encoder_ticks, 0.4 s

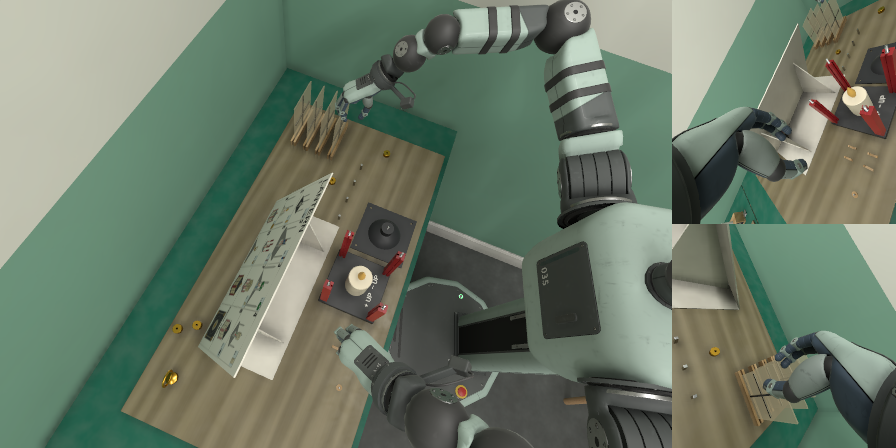R joints 147 67 26 96 41 -10 -73, 522 -415 207, 1 1 -100, 98 21 1, 27, tips 13 19 104, 20 60 105, 5 59 105, -8 34 56. L joints 162 29 22 124 14 -13 -42, 455 139 290, 1 0 -100, -78 63 0, 39, tips 13 -14 104, 20 -66 105, 6 -66 105, -8 -34 55. Torso joints 727. Base. Camera 540 168 880, -2 -39 -92, -99 -14 8
3718,2816,2348,3145,2515,1938,1216,27,13,19,104,20,60,105,5,59,105,-8,34,56,3895,2382,2294,3463,2203,1899,1571,39,13,-14,104,20,-66,105,6,-66,105,-8,-34,55,727,0,0,2048

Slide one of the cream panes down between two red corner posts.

3657,2765,2358,3068,2533,2042,1424,28,13,19,104,20,60,105,5,59,104,-9,34,55,3896,2382,2294,3463,2203,1899,1571,39,13,-14,104,21,-66,105,6,-66,105,-8,-34,55,727,0,0,2048
